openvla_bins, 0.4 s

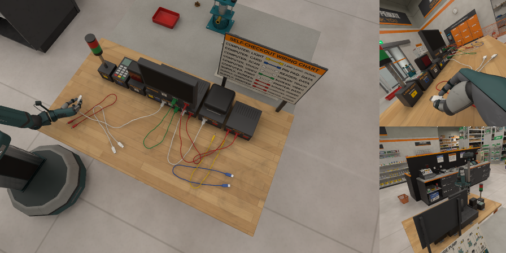R -619 -143 1302, 31 -71 63, 94 31 -12, 4, tips 16 34 124, 16 61 125, 7 45 63. Base. Camera 2088, 0 -35 -94

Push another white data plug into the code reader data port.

147 125 120 125 128 132 0 128 128 128 128 128 128 128 128 128 128 128 128
